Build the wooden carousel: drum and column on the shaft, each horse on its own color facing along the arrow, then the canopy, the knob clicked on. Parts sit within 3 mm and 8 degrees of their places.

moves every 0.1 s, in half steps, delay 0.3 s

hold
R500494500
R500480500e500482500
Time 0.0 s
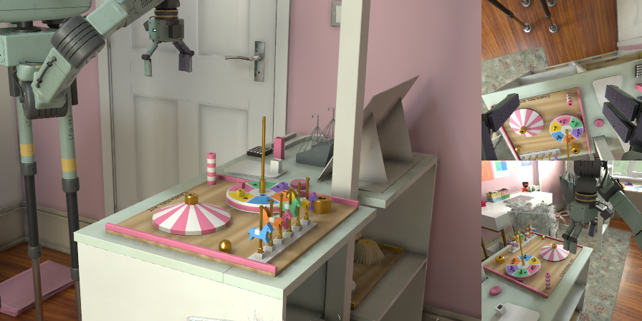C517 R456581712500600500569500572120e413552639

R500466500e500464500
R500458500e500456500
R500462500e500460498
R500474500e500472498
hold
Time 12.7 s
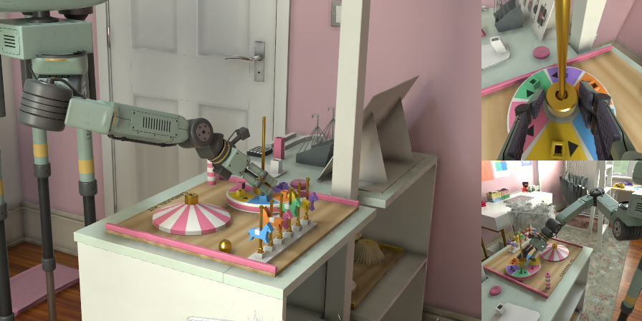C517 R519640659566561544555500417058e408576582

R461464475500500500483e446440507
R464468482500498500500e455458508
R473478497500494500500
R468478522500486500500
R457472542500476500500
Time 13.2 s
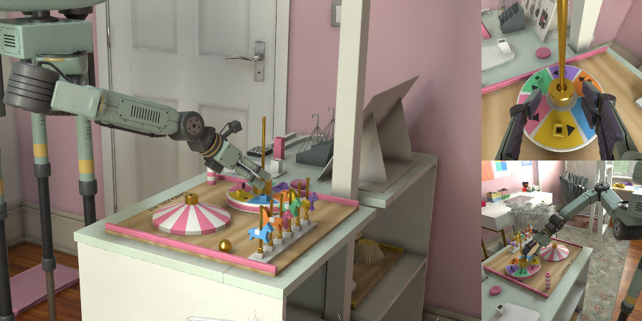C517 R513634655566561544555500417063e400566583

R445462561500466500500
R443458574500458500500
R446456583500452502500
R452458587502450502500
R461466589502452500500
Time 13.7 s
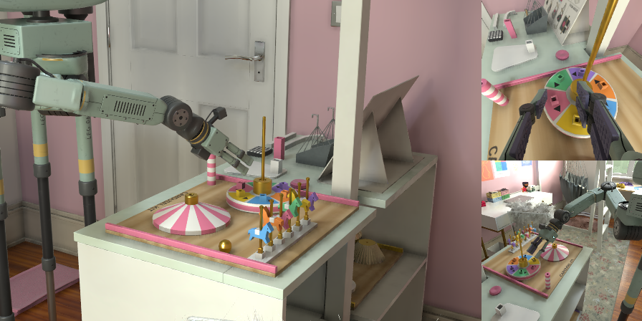C517 R503626662558561553568500427046e392568582

R470478586500458500500
R479500575500464500500
R484518562502472500500
R485528544502480502500
R487524526500488500500
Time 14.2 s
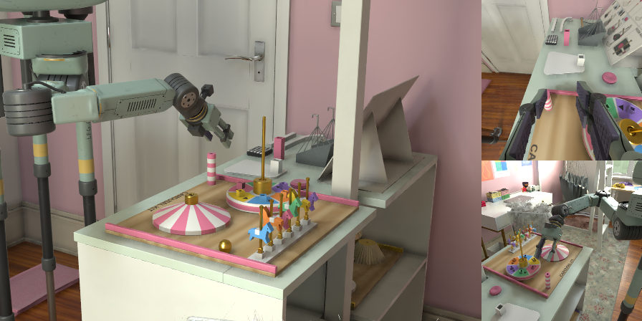C517 R491617684531562572592500461046e403580581

R493514511500494500500
hold
hold
hold
R500514498
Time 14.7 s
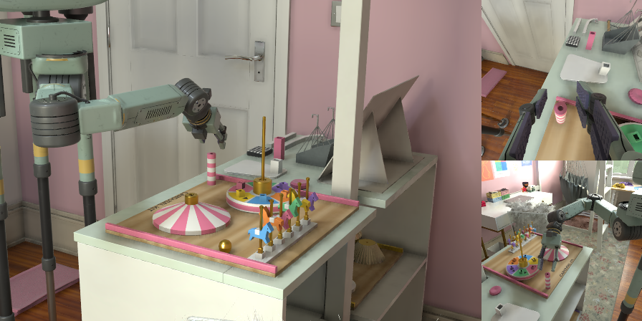C517 R487622695519561577597500476046e413585582

R500532498
R500552500
R500564500
R498566500498500500500
R498558500
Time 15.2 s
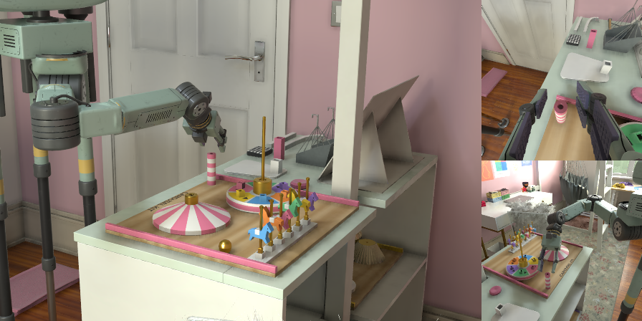C517 R487625694518561577597501477046e413587582

R500540500
R500526500500500500460
R500514498500500500460
R500506498500500500460
R500500500500500500460
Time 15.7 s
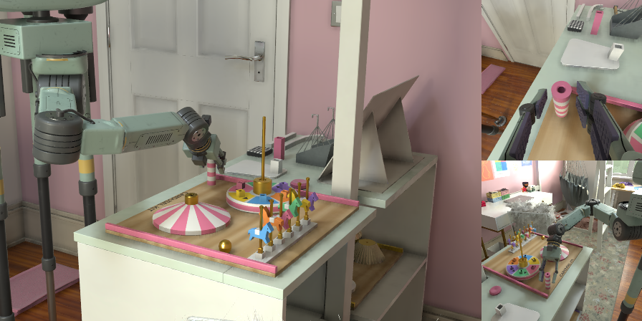C517 R487640695518561577597500477046e414593583

hold
hold
hold
hold
hold
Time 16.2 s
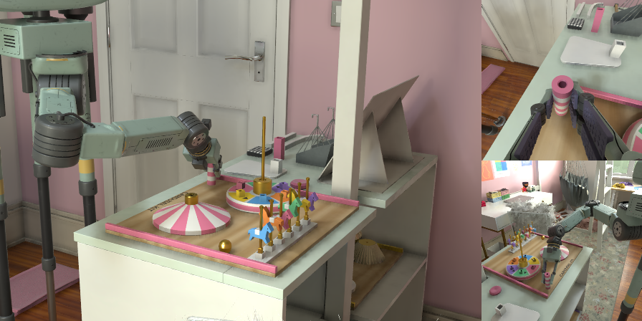C517 R487642695518561577597501477023e413595583

R500490500
R502476498
R509466491498504500500
R518456482500508500500
R527436473500514500500
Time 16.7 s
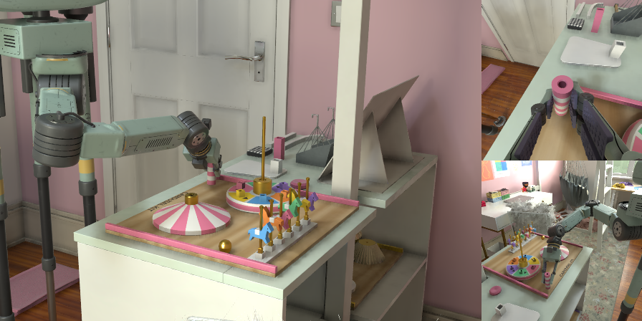C517 R487641695518561577597501477022e413594583

R534416466500518500500
R532402466500522498500
R529396470502526498500
R527392473502528498500
R527394473502528500500
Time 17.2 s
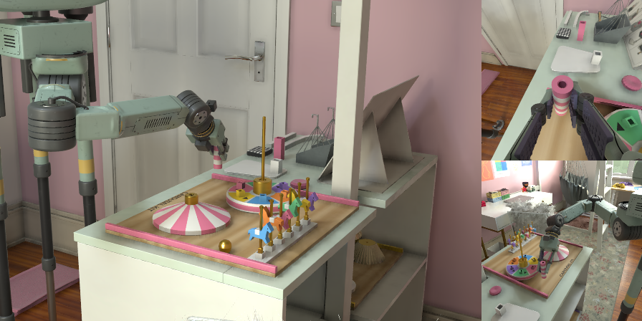C517 R492626689525562574595500468022e411585582

R532398468500528500500
R541404459500528498500
R554420445500528498500
R562438434502526498500
R568458427502524498500
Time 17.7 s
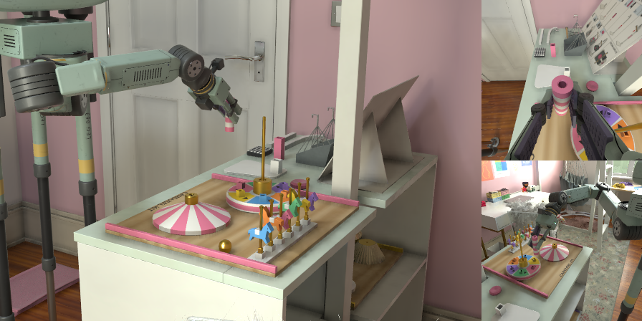C517 R500598681543562565584500445022e403565584

R566474429500520498500
R550490445498516500500
R532498466498510500500
R514502486
R505502495
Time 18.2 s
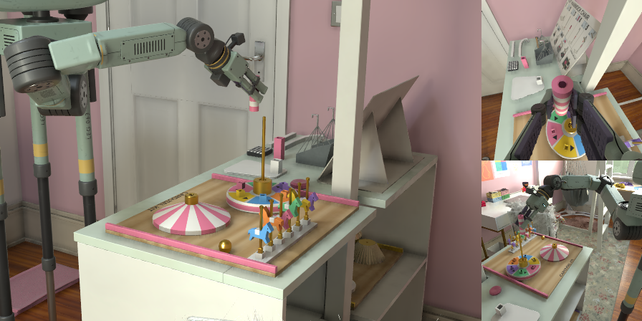C517 R516583664557561555570499428022e403557586

hold
R500500500
hold
R498506500
R498512500502500500500
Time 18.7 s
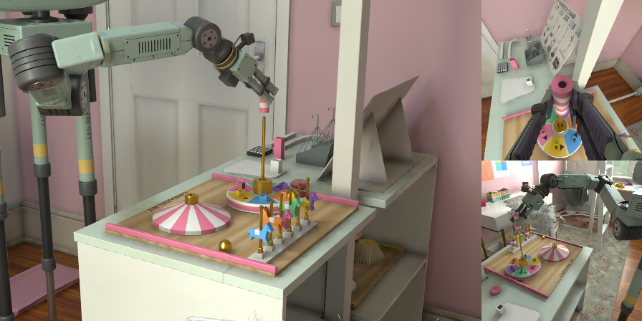C517 R521583659560561551566498425022e404556587

R500514500
R500516500
R500520500
R500528500
R500544500e498506498
R500560500
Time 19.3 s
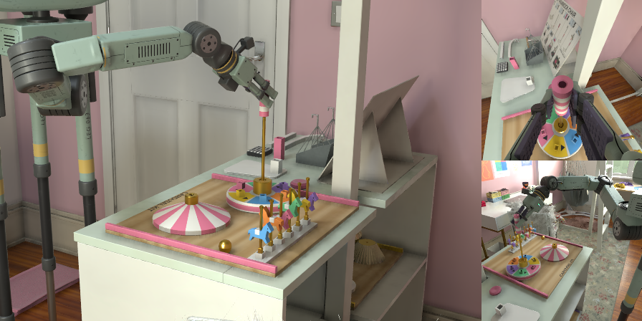C517 R520586659560561552566499425022e404558586

R500570500
R500572500
R500572500
R500570500
R498570500
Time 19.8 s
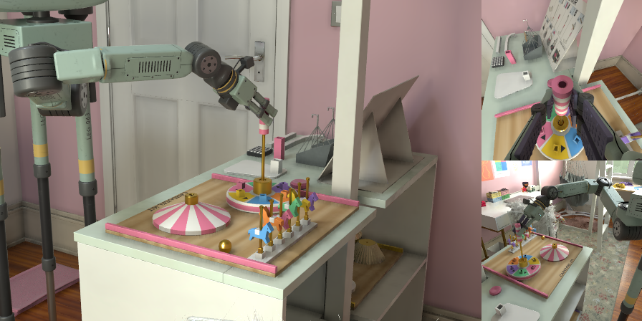C517 R521598660560561552566499425022e404561585

R500572500
R500566498
R500558498
R498538500
R500522500
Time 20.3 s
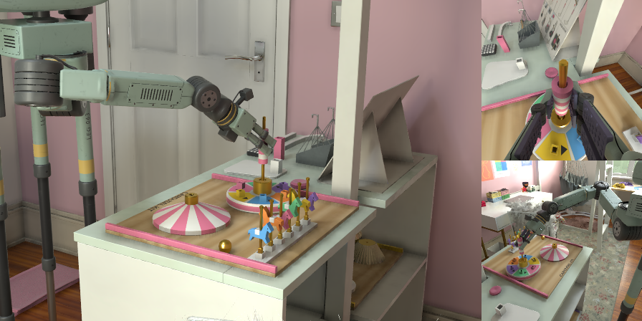C517 R521618660560561552566499425022e406566584

R500510500
hold
hold
R500500500500500500517
R500498500
